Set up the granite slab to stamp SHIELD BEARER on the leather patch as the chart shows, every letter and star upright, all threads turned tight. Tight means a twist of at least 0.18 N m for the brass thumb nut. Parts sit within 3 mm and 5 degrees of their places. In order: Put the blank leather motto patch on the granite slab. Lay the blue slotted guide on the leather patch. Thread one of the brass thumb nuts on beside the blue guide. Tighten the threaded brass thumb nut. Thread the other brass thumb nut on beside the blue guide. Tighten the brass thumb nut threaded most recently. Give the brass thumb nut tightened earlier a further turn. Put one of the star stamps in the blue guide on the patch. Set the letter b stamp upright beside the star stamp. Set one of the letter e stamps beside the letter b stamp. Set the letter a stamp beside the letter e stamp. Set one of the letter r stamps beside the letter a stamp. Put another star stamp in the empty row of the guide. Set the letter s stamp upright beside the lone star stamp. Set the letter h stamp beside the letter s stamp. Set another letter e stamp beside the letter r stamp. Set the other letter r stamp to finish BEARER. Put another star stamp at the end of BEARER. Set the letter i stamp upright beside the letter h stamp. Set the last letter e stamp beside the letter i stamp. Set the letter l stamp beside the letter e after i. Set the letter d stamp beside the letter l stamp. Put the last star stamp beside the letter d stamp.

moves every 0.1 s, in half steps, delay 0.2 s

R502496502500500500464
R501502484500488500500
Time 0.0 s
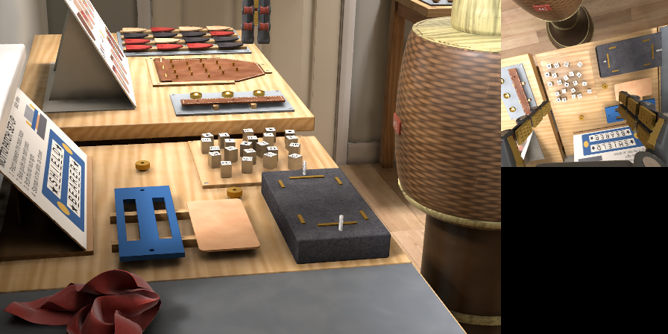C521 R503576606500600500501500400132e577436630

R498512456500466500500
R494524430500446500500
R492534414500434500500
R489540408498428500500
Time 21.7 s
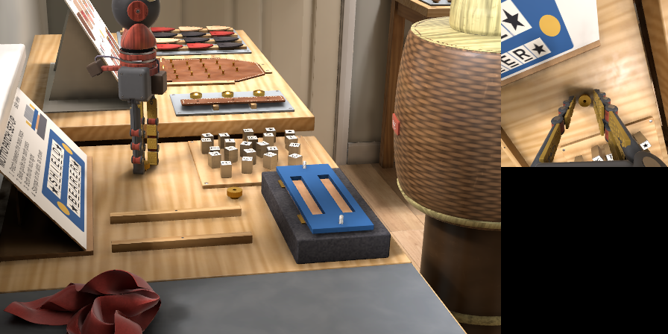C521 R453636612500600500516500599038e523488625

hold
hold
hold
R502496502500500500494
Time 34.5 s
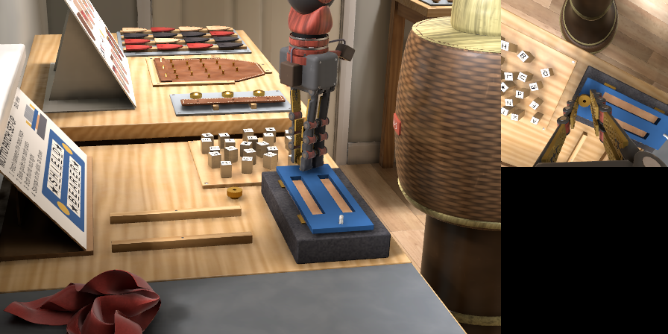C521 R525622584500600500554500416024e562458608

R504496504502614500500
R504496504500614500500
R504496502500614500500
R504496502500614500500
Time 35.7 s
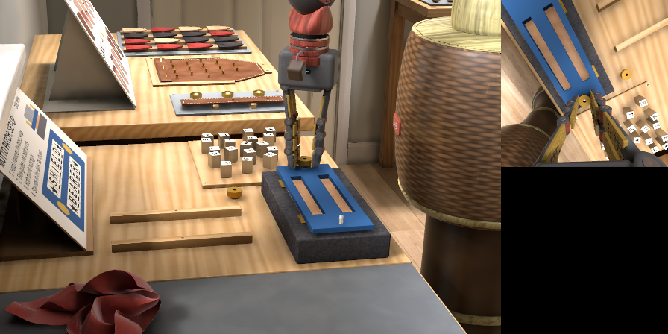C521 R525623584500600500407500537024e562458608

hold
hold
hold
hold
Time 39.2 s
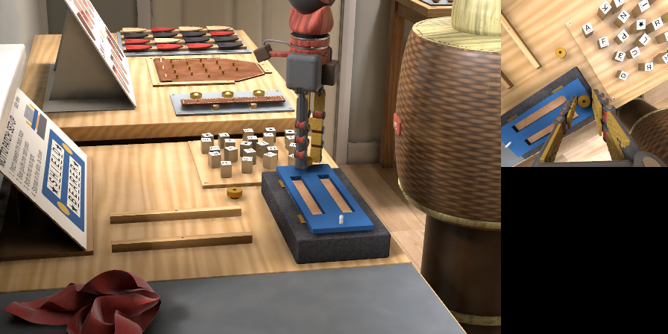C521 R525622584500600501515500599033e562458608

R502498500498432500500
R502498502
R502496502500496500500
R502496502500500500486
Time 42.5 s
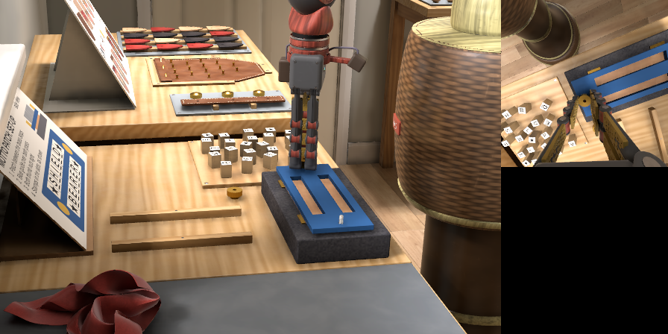C521 R525623584499600500473500404024e562458608

R504494502500614500500
R504494502500614500500
R504494502500614500500
R504494502500614500500
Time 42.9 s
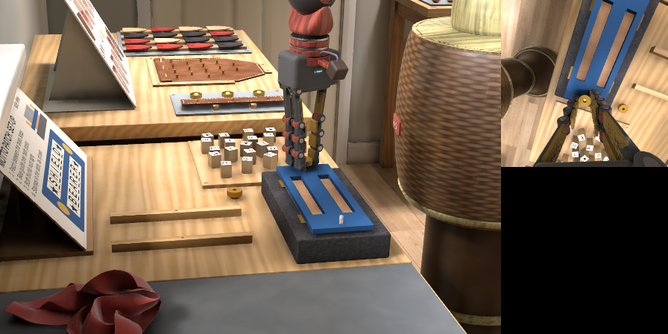C521 R525623584499600500410500456024e562458608

R502494502500614500510
R502494502500614500509
R502494502500606500500
R502494502500566500500
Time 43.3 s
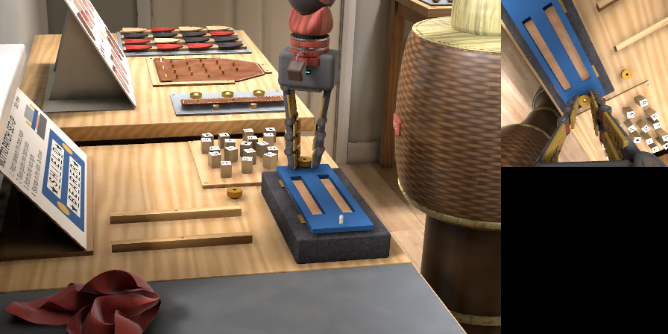C521 R525623584500600500407500537024e562458608

R502494502500524500500
R502498502500504500500
hold
hold
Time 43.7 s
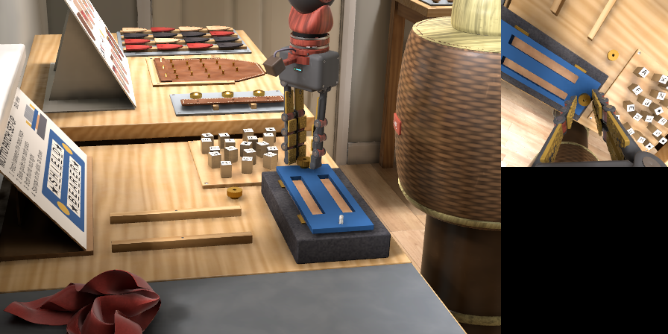C521 R525622584500600500429500571033e562458608

hold
R502496502500454500500
R502496502500406500500
R502496502500386500500
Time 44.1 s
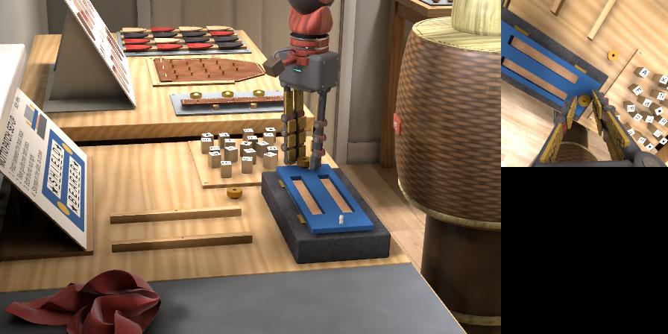C521 R525623584500600500427500568033e562458608

R502496502498386500500
R502496502498386500500
R502496502500386500500
R502498502500386500500
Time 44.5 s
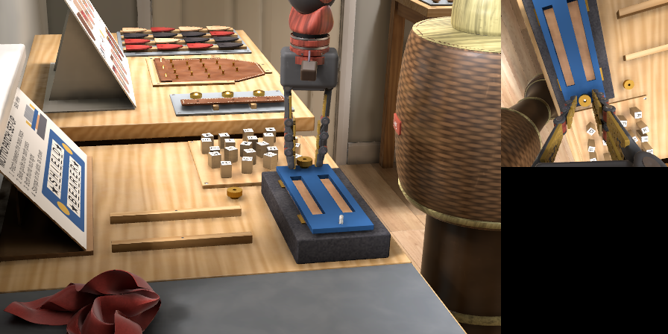C521 R525622584500600500400500493033e562458608

R502498502500386500500
R502498502500386500500
R502496502500388500500
R502496502500388500500
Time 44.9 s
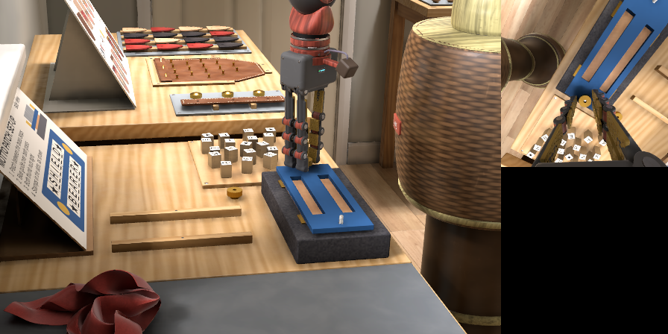C521 R525622584499600500439500421033e562458608

R500496502500386500500
R500496502500386498500
R502496502500386498500
R502498502500386500500
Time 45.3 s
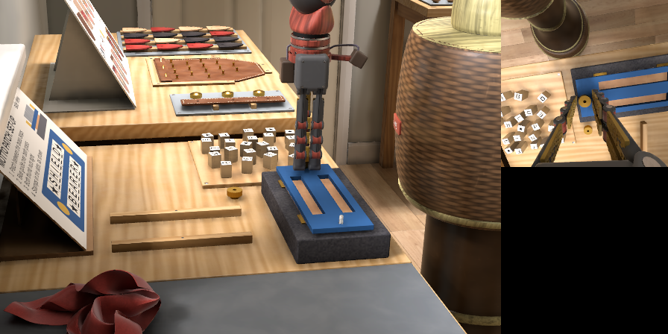C521 R525622584500600500517500401033e562458608

R502498502500386500500
R502496502500386500500
R500496500498386500500
R500496500498386500500
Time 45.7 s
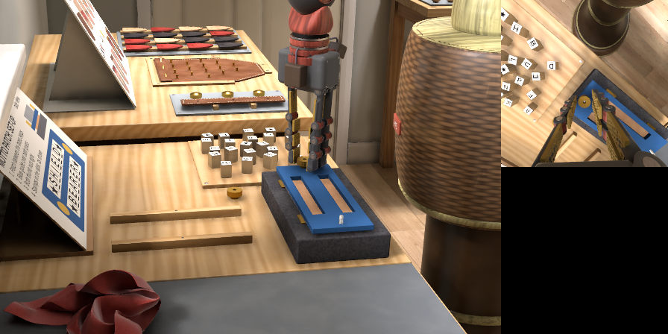C521 R525623584500600500585500447033e562458608

R502496502500386500500
R502496502500386500500
R502496502500388500500
R502498502500388500500
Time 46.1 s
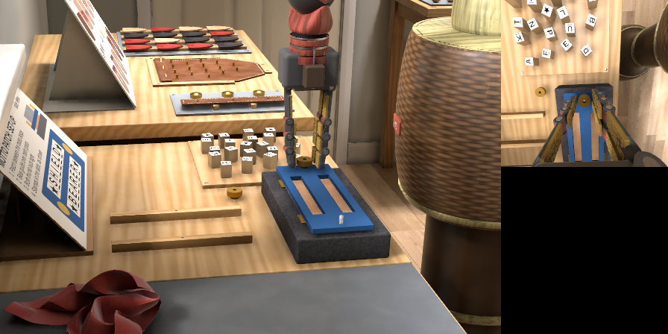C521 R525622584500600500596500528033e562458608

R502498502498386500500
R502496502498386500500
R502496502500386500500
R502496502500386500500
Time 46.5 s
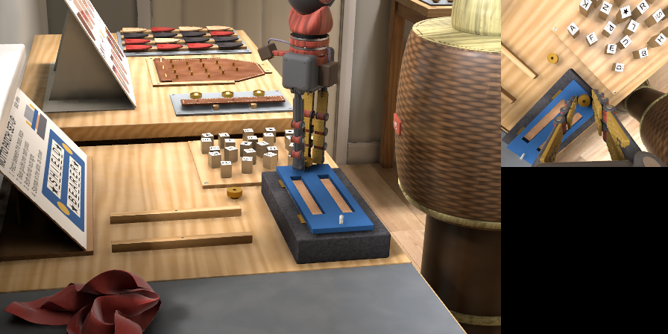C521 R525623584500600500544500590033e562458608

R502498502500394500500
R502496502500432500500
R502496502
hold
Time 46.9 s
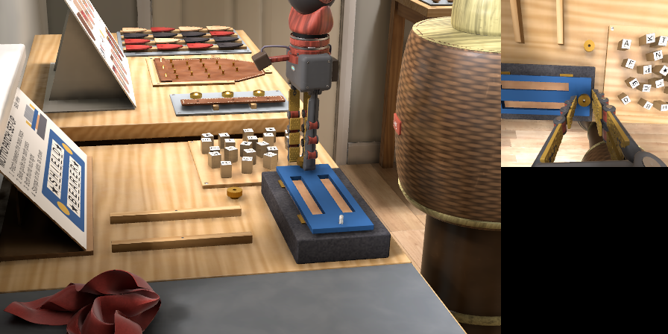C521 R525622584500600500468500595033e562458608

R502498502498500500487
hold
R502496502
hold
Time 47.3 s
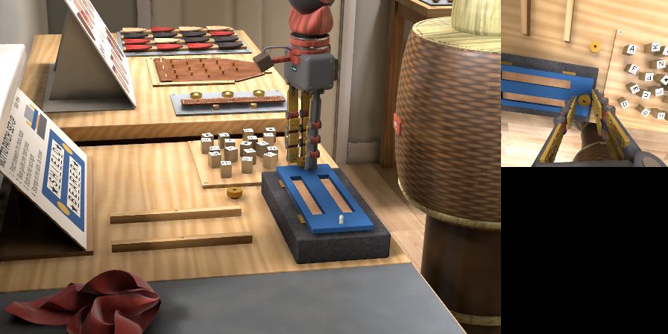C521 R525623584500600500464500593033e562458608

hold
hold
hold
hold
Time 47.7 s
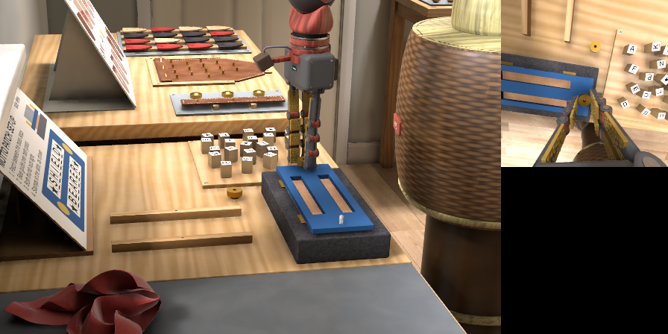C521 R525622584500600500464500593025e562458608

R500498502500508500494
R500498502500546500500
R500498502500588500500
R500498504502610502500
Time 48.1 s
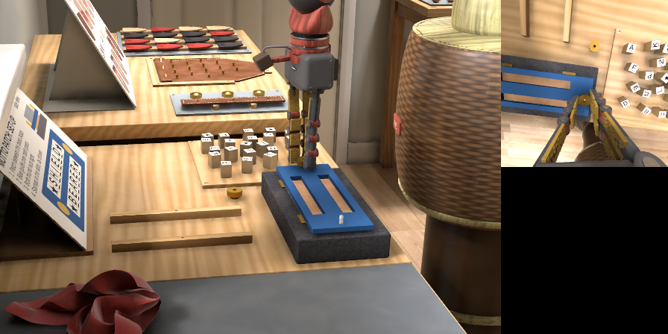C521 R525622584500600500469500595024e562458608

R500498504502616502500
R502496504500616500500
R502496504500616500500
R502496504500616500500
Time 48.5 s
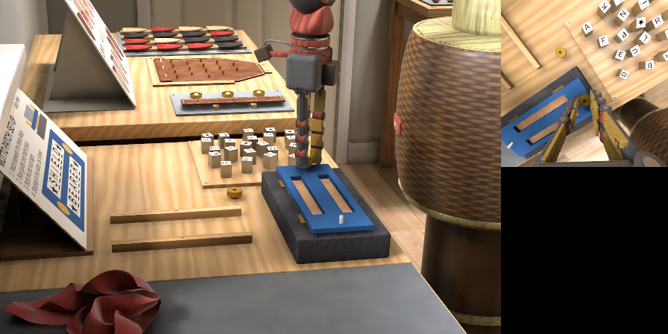C521 R525622584500600500555500584024e562458608

R502496506502614500500
R502496506502614500500
R504496506502616500500
R504496506500616500500
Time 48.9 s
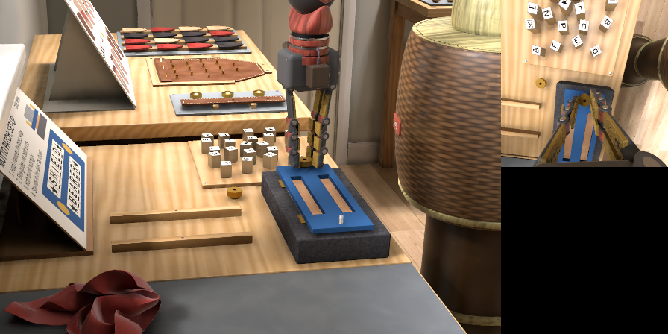C521 R525622584500600500597500526024e562458608

R504496504500616500500
R504496504502616500500
R504496504502614500500
R504496504500614500500
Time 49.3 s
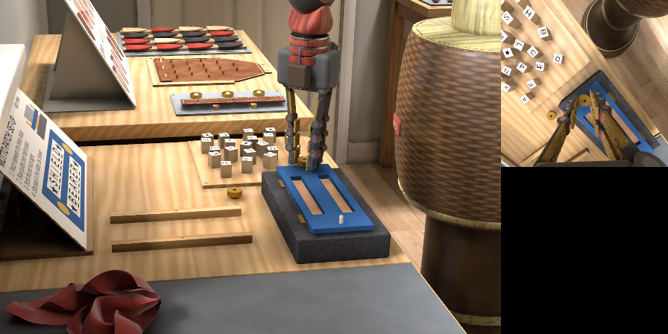C521 R525622584499600500584500445024e562458608

R504496504500616500500
R504496504500616500500
R504496502500616500500
R504496502500616500500
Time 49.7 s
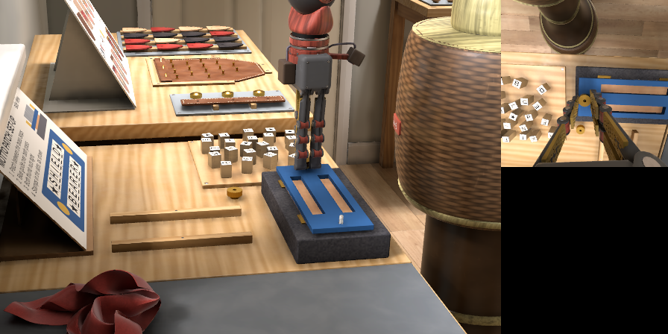C521 R525622584499600500515500401024e562458608

R504496502500614500500
R504496502500614500500
R504496502500616500500
R504496502500616500500
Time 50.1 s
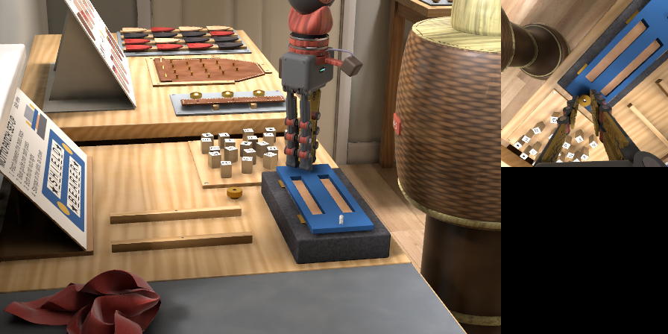C521 R525622584500600500437500422024e562458608

R504496502500616500500
R502496502500616500500
R502496502500616500510
R502496502500614502509
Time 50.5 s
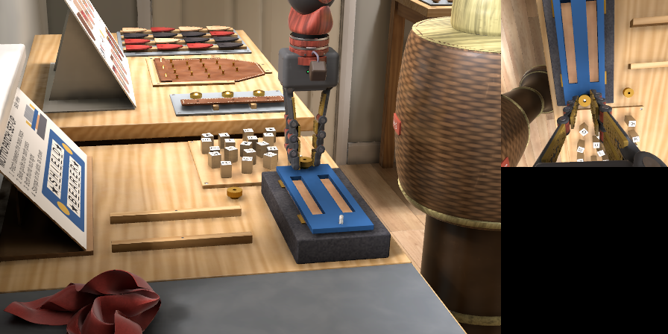C521 R525623584500600500400500495024e562458608

R502496502500606500500
R502496502500568500500
hold
hold
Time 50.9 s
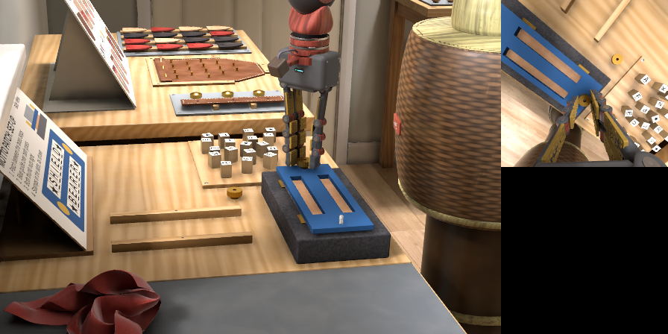C521 R525622584500600500428500570031e562458609

hold
hold
hold
R494474500500478500500
R484452501500454500505
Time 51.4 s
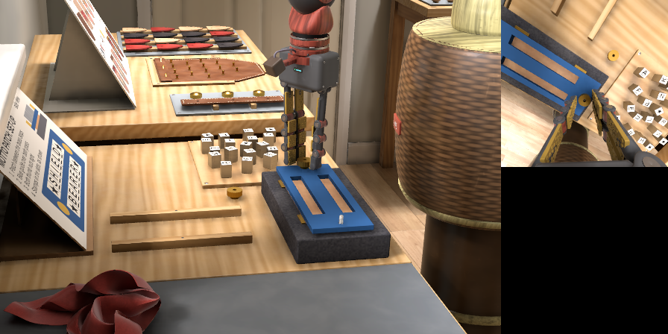C521 R525622584500600500429500570033e562458608

R474456499500426500500
R468478500500408500500
R462492496500398500500
R462496496500396500500
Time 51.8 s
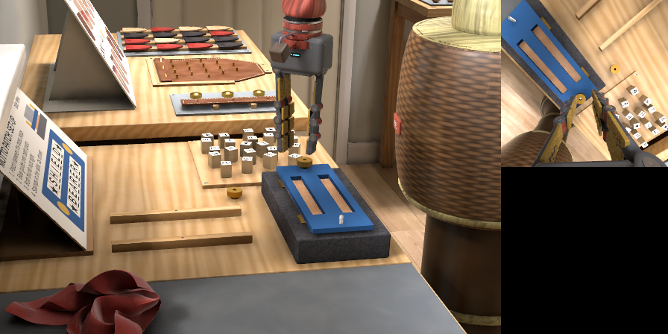C521 R521616584500600500407500537034e564455611

R464496498500396500500
R466496498500396500500
R464496498500396500500
R464496498500398500500
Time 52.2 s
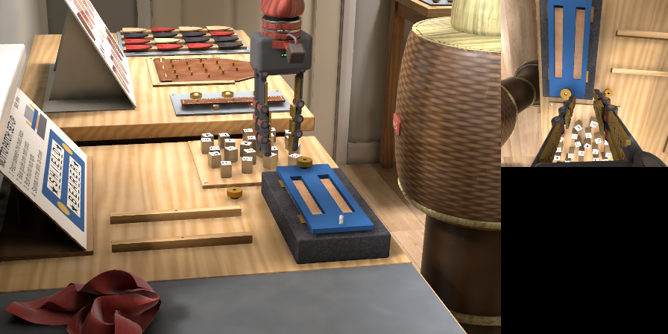C521 R512615582500600500411500454038e560457610

R464496498500398500500
R464496498498396500500
R464498498498396500500
R464502498500398502500
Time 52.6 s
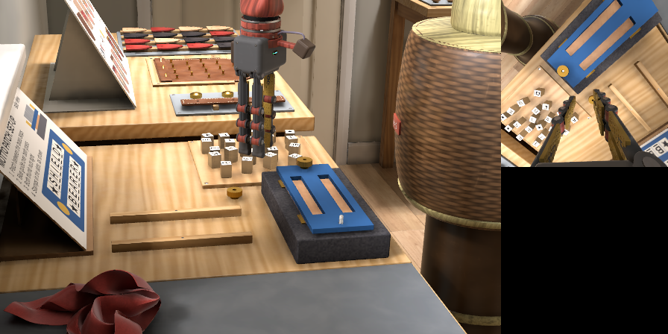C521 R505615582500600500458501409038e557459610

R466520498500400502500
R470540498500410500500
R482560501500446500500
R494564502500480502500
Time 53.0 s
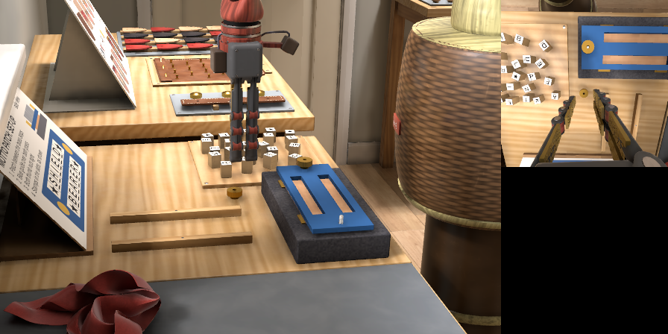C521 R497618581500600500531500405038e552463609

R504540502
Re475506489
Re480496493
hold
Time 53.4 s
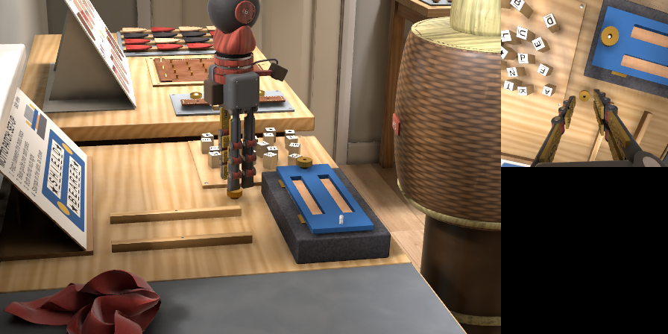C521 R495630580500600501546501411038e545472606

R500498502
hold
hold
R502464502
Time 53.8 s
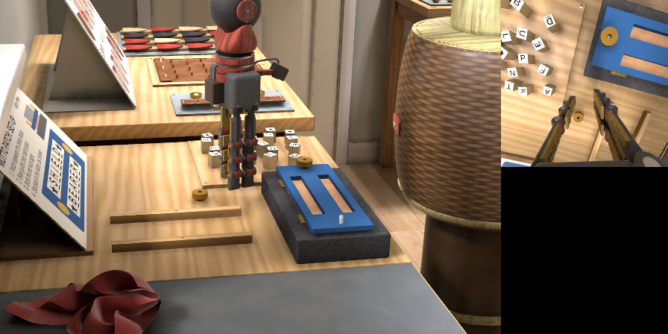C521 R495629581500600501546501411038e544470606

R500432502498492500500
R494428500498454500500
R490450501500416498500
R484472499500398498500
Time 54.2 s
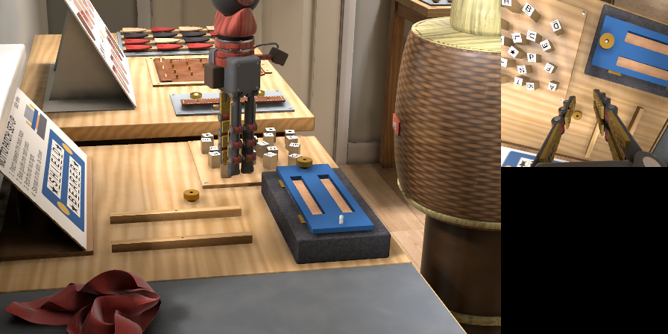C521 R495621581499600500551500414038e547466608

R482484497500394500500
R484492499500394500500
R486492499500394500500
R486494501500392500500
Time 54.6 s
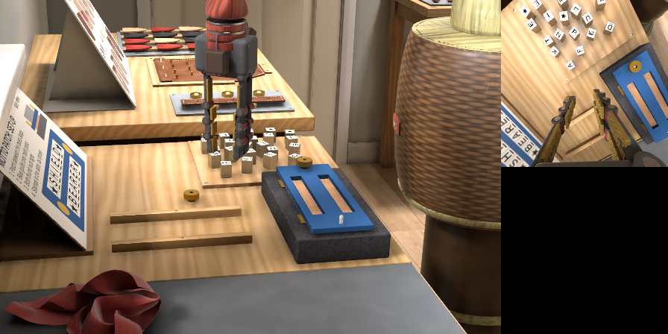C521 R491616580500600500596500471038e548463609

R486496501500392500500
R486498499498394500500
R484498499498394500500
R486502501498392500500
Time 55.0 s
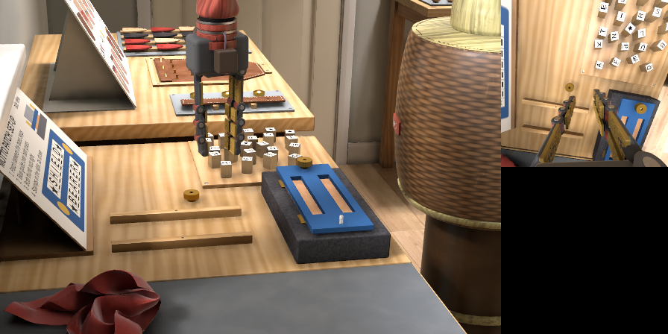C521 R488616579500600500588499548038e547464609

R486506499500392502500
R486518499500394502500
R488530499500402500500
R492552500498436500500
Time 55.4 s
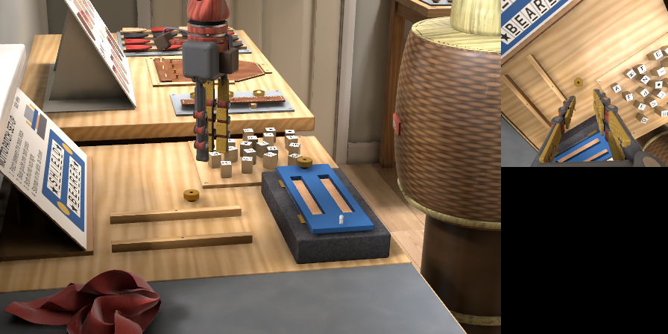C521 R484617579500600500528500596038e545466608

R498562502
R504544504500496500500
R502512502
hold
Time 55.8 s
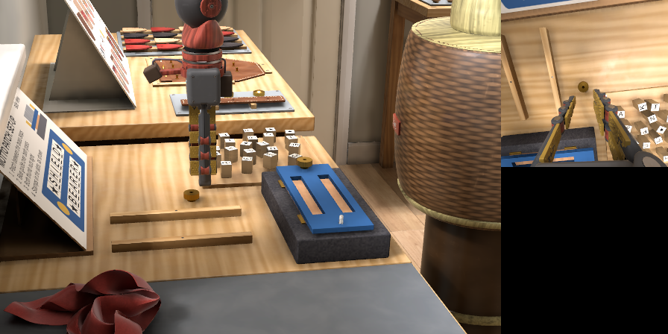C521 R483629579501600500490500600038e540474606

R504496502
R500498502
R484504499
R468510496
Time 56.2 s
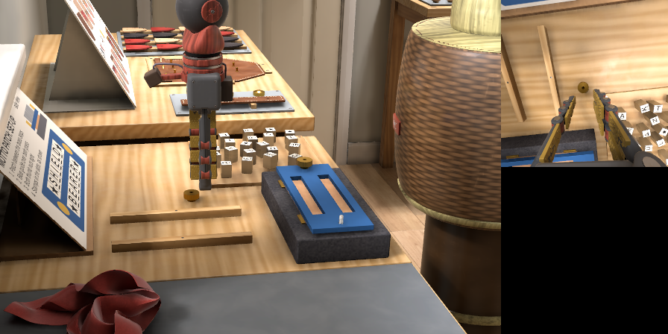C521 R483629579500600500490500600038e539475606

R474522495
R488530499498500502481
R500522502
R504506502
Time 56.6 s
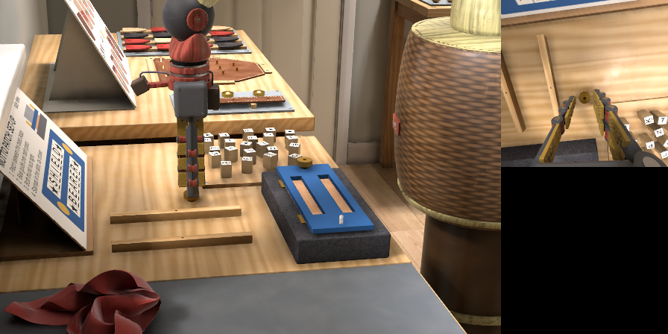C521 R477633577501600500490500600038e536480605

R502498502
hold
hold
R502496502
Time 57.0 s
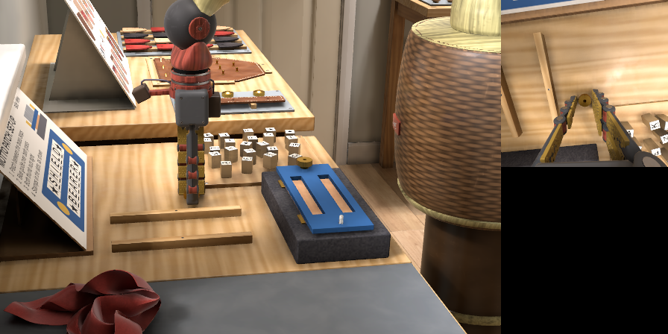C521 R477636578500600500490500600029e535482605

hold
R502496502500500500494
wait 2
R502464502
R504432500
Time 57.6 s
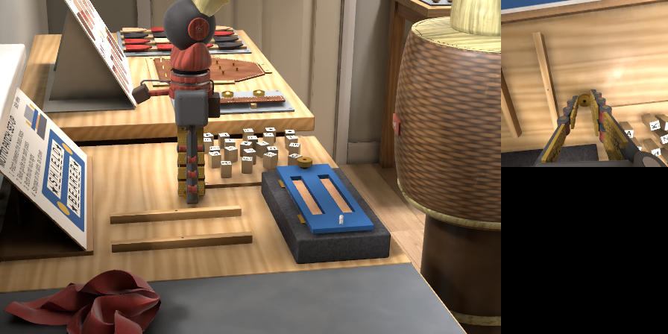C521 R477636578500600500490500600024e535482605

R508406496500498500500
R521406487500494500500
R542426466500486498500
R565458445502480498500
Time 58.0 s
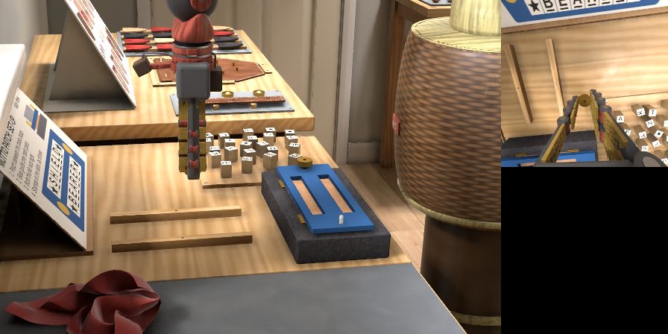C521 R479620576499600499488501599024e542470607

R579484434502476498500
R581494430500474500500
R581496432498474500500
R583496436498474498500
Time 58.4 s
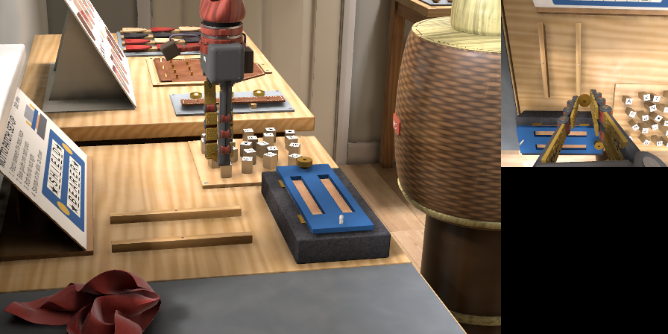C521 R494615563499600501472499596024e551465600

R583496434498474498500
R583496432500474498500
R583496432500474498500
R581496432498474498500
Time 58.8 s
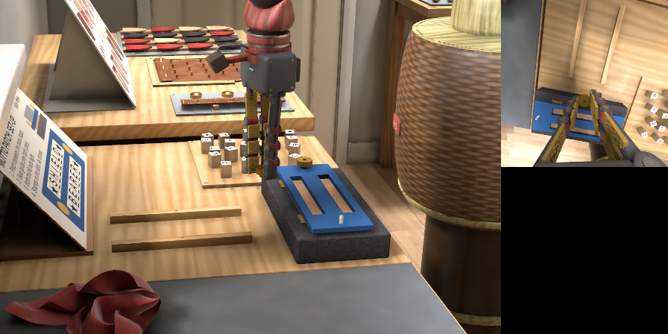C521 R512615549499600500454499589024e560463592

R581498434498474500500
R579500436498474500500
R565512449500480498500
R544522466500486498500
